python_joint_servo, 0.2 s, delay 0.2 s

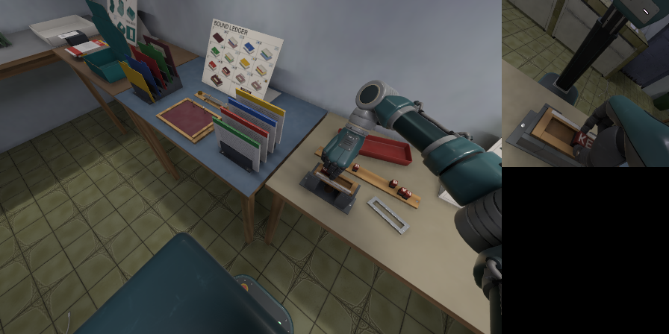R joints 85 6 -90 59 114 -106 -121, 515 49 106, 5 -1 -100, -100 4 -5, 10, tips 15 29 124, 15 63 126, 6 45 62, -10 43 56, -22 41 51. Torso joints 678. Base. Camera 111 45 570, 45 38 -81, 63 -77 0
arm.servo_j([1.479, 0.108, -1.571, 1.033, 1.992, -1.848, -2.114])
arm.gripper.move(0.010)
arm.move_thumb(0.015, 0.029, 0.124)
arm.move_index(0.015, 0.063, 0.126)
arm.move_middle(0.006, 0.045, 0.062)
arm.move_ring(-0.010, 0.043, 0.056)
arm.move_little(-0.022, 0.041, 0.051)
torso.move(0.678)
base.move(0.000, 0.000, 0.000)

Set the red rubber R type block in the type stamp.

arm.servo_j([1.505, 0.110, -1.584, 1.039, 2.023, -1.849, -2.105])
arm.gripper.move(0.030)
arm.move_thumb(0.015, 0.016, 0.124)
arm.move_index(0.016, 0.077, 0.125)
arm.move_middle(0.006, 0.044, 0.068)
arm.move_ring(-0.010, 0.040, 0.061)
arm.move_little(-0.022, 0.039, 0.056)
torso.move(0.679)
